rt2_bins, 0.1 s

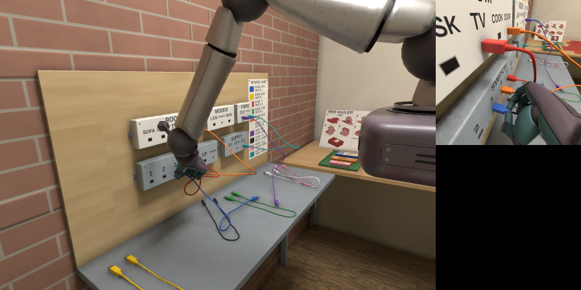R 669 28 980, 59 0 -81, -1 -100 0, 0, tips 17 37 105, 19 54 107, 7 44 64, -10 42 57, -22 41 51. Base. Camera 80 569 1278, 61 -76 -24, -79 -62 -4

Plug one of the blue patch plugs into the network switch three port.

0 127 128 127 128 128 128 222 128 125 128 128 131 128 128 128 129 128 128 129 128 128 130 128 128 128
